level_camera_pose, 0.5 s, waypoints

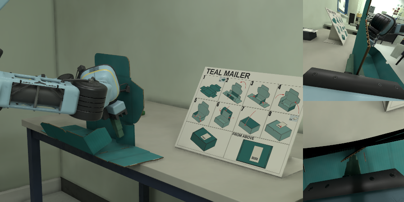R -112 410 1594, 27 94 20, 63 -1 -77, 0. L -209 321 1769, 65 15 -74, -76 3 -65, 3. Base. Camera 1235, 0 18 98, 100 1 0
R472602649527594520563499423000 L448580692565515426424503435003 B500500500

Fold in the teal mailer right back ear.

R473602652527594521564499423000 L448584692564517425424500435000
